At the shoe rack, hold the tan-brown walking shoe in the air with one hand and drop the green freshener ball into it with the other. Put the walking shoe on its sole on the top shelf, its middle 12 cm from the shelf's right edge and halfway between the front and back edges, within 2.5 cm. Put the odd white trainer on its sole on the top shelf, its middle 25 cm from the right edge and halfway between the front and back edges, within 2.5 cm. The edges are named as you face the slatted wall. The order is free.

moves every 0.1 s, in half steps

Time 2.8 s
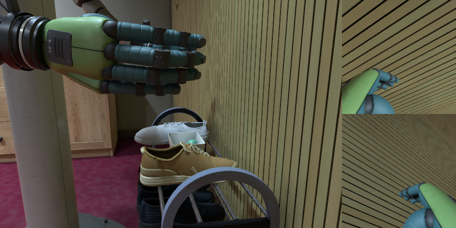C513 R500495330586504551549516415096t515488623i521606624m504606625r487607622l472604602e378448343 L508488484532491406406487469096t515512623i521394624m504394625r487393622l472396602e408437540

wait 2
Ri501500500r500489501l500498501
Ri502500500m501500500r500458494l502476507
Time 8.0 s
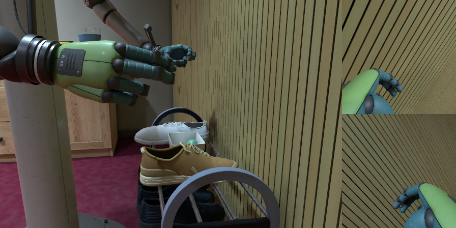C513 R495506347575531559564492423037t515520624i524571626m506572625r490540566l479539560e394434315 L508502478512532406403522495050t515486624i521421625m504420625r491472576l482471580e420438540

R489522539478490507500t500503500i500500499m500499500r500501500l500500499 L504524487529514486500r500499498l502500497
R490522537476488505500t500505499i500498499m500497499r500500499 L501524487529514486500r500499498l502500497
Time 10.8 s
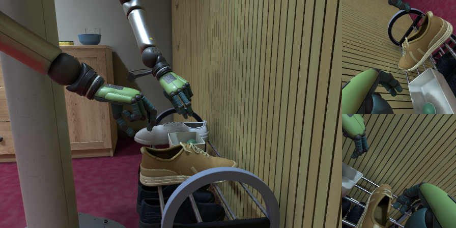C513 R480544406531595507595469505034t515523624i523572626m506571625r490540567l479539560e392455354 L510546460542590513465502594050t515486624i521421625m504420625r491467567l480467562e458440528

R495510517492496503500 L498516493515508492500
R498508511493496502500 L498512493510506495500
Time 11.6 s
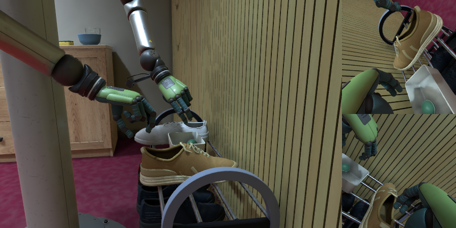C513 R479545408529596503595471509034t515523624i523572626m506571625r490540567l479539560e393455357 L510548459546587519469496595050t515486624i521421625m504420625r491467567l480467562e460441525

R501510499 L504512501500498500500
R504518498500498500500 L510524504500494500500
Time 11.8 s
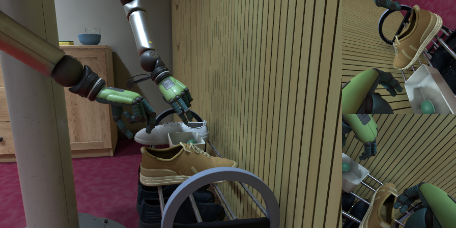C513 R479546408529596503595471509034t515523624i523572626m506571625r490540567l479539560e393456357 L511549459546587519469496595050t515486624i521421625m504420625r491467567l480467562e460442524

R504530498 L516542506500492500500
R504540498500498500500 L520554508500490500500
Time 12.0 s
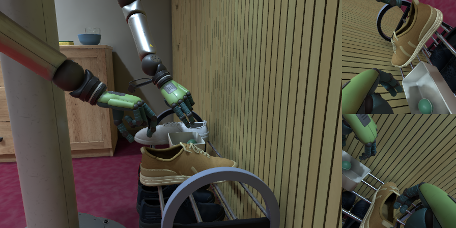C513 R479549408529596503595471510034t515523624i523572626m506571625r490540567l479539560e395456358 L513553460546587520466496594050t515486624i521421625m504420625r491467567l480467562e458444520

R504544498500496500500 L520560508500492500500e479536434
R506542500 L514560508500494500500e496528428
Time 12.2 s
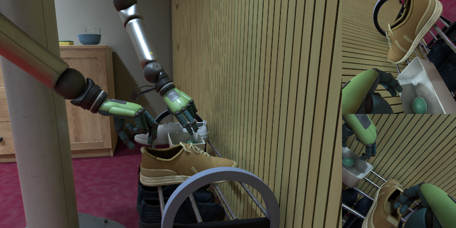C513 R479553408529596504595471511034t515523624i523572626m506571625r490540567l479539560e399457360 L514558460545587522463496593050t515486624i521421625m504420625r491467567l480467562e455448513

R503534500 L510552507e511516432
R503526500 L507540504e521508438
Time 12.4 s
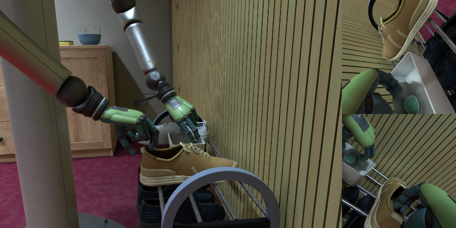C513 R480558408529596504595471512034t515523624i523572626m506571625r490540567l479539560e403457362 L516566461544587523462496592050t515486624i521421625m504420625r491467567l480467562e456450506

R501522499 L503532503500498500500
R503520500 L504526501
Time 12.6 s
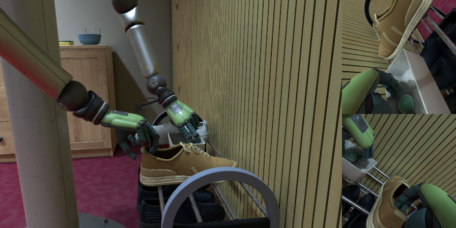C513 R480560408529596504595471512034t515523624i523572626m506571625r490540567l479539560e405457363 L516569462544587523462496592050t515486624i521421625m504420625r491467567l480467562e459451500

R501518501 L503522503
R501514499 L506516503500500500500
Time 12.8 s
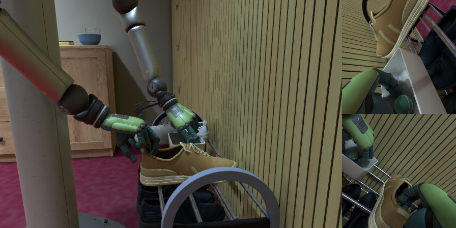C513 R480563408529596504595471512034t515523624i523572626m506571625r490540567l479539560e407458365 L517572462544587523461496592050t515486624i521421625m504420625r491467567l480467562e460451493

R500508500 L506508500
hold
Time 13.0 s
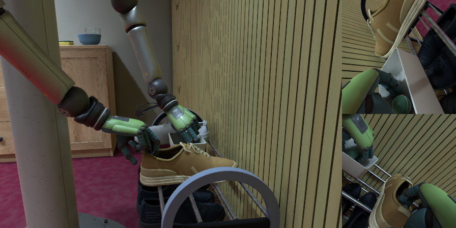C513 R480564408529596504595471512034t515523624i523572626m506571625r490540567l479539560e408458366 L517573462544587523461496592050t515486624i521421625m504421625r491467567l480467562e460451489

hold
hold
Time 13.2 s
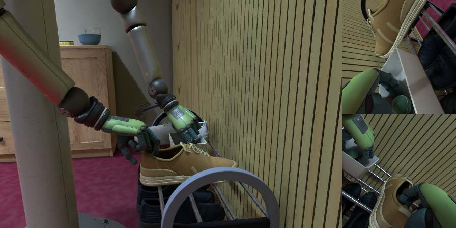C513 R480564408529596504595471512034t515523624i523572626m506571625r490540567l479539560e408458366 L518573462544587523461496592050t515486624i521421625m504421625r491467567l480467562e460451489

hold
hold
L497502500
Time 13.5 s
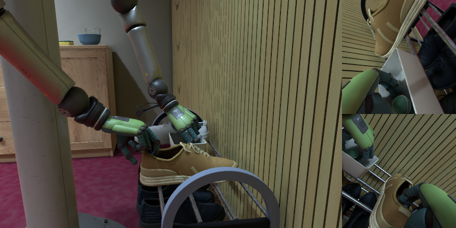C513 R480564408529596504595471512034t515523624i523572626m506571625r490540567l479539560e408458366 L517573462544587523461496592050t515486624i521421625m504421625r491467567l480467562e460451489

hold
hold
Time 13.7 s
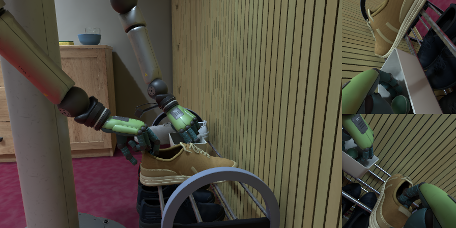C513 R480564408529596504595471512034t515523624i523572626m506571625r490540567l479539560e408458366 L517573462544587523461496592050t515485624i521421625m504421625r491467567l480467562e460452488

hold
Lt500485500i500505501m500505501
Lt500486500i501505501m499505501
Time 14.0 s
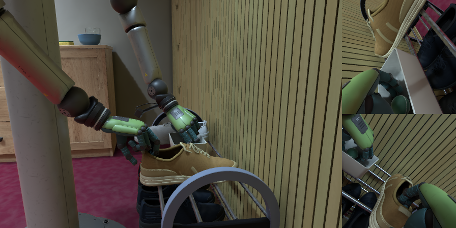C513 R480564408529596504595471512034t515523624i523572626m506571625r490540567l479539560e408458366 L517573462544587523461496592046t515483625i521422626m504422625r491467567l480467562e460452488

Lt500486500i501505501m499505502
Lt500492500i501505501m499505502
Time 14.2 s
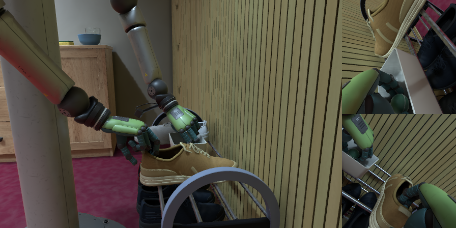C513 R480564408529596504595471512034t515523624i523572626m506571625r490540567l479539560e408458366 L517573462544587523461496592034t515473625i522425626m503424627r491467567l480467562e460452488

Lt501486498i500505501
Lt502482496m500505501
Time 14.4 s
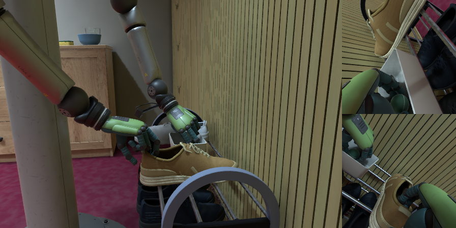C513 R480564408529596504595471512034t515523624i523572626m506571625r490540567l479539560e408458366 L517573462544587523461496592031t514472625i522427627m503425628r491467567l480467562e460452488

Lt502481496i499505500m501506500
Lm501507500
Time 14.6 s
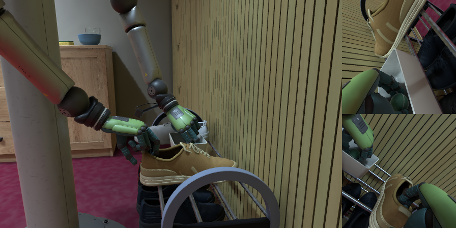C513 R480564408529596504595471512034t515523624i523572626m506571625r490540567l479539560e408458366 L517573462544587523461496592030t515470625i522426628m502424629r491467567l480467562e460452488

hold
Lt501486497
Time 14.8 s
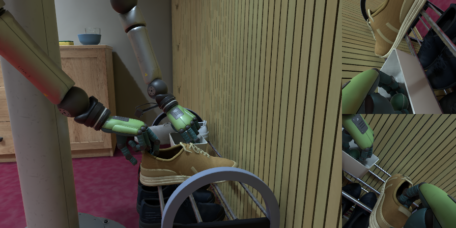C513 R480564408529596504595471512034t515523624i523572626m506571625r490540567l479539560e408458366 L517573462544587523461496592030t514469626i522426628m503423630r491467567l480467562e460452488

hold
hold
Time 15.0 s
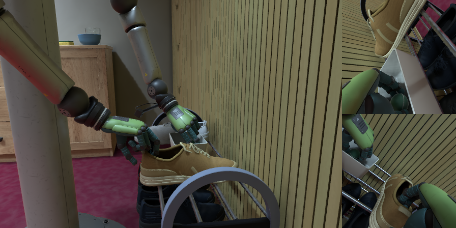C513 R480564408529596504595471512034t515523624i523572626m506571625r490540567l479539560e408458366 L517573462545587523461496592030t514470626i522426628m503423630r491467567l480467562e460452488

Rt500504501i500494500m500496501 L496498502t502498498
L494488500t502501498
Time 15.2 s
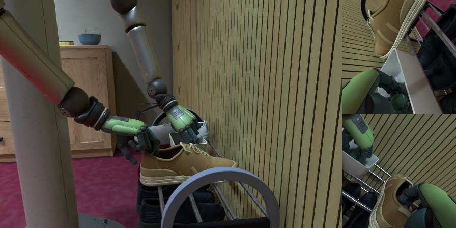C513 R480564408529596504595471512033t515523624i523570626m506571625r490540567l479539560e408458366 L517573462544587523461496592031t514470626i522426628m503424630r491467567l480467562e460452490

Rt500504500i500494499m500495500 L493474499t501503499
Rt500506500i500493500m500494500 L496460496t500498498
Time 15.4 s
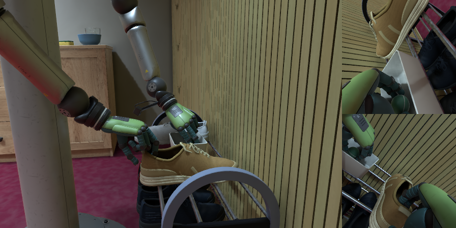C513 R480564408529596504595471512026t515526625i523566626m506567626r490540567l479539560e408458366 L516571462544587523461495592032t515475625i522429628m503427630r491467567l480467562e459451498

Rm500494500 L496448496t500491498m501504500e465494582
Rt500505500i500498500m500495500 L496440496499502499500t499490498e475486577
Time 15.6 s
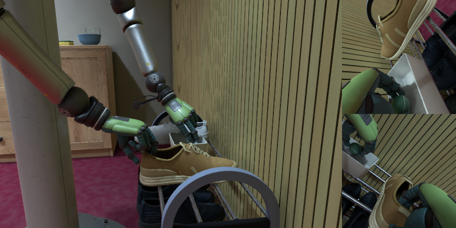C513 R480564408529596504595471512021t515529625i524564626m506564626r490540567l479539560e408458366 L516567461544587523461496592032t515476625i522430628m503428630r491467567l480467562e455451507

Rt500505500i500501500m500494500 L494432495494502500500
Rt500505500m500494500 L493424496489504503500
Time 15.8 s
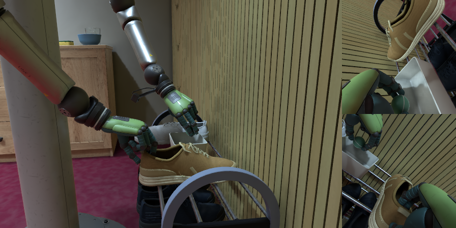C513 R480564408529596504595471512015t515532625i524563626m506560626r490540567l479539560e408458366 L515558461544587521461497592031t515474624i522429628m503426631r491467567l480467562e454448516

Rt500503500i500501500m500494500 L494420497482504508500m501505499
Rt500499499m500494499 L496422499479504511500t501492499m501506500
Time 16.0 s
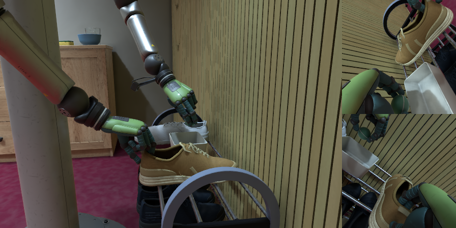C513 R480564408529596504595471512012t515534625i524564626m506557626r490540567l479539560e408458366 L514549460542589515463502593031t514474624i522429628m504426631r491467567l480467562e456443525

Rm500496499 L497424497476506511500
Rt500510497i500494498m500496498r500500499l500500499 L497428494474506511500
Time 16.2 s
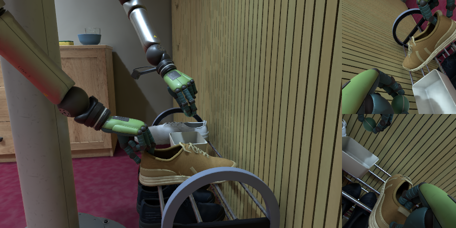C513 R480564408529596504595471512012t515533625i524564626m506555626r490540567l479539560e408458366 L514543460539591509464506593031t515474625i522429628m504426631r491467567l480467562e458438532

Rt501521494i499489497m500493496r500500497l501500497 L488436486474506511500t500492498
Rt501519495 L479446475474506511500
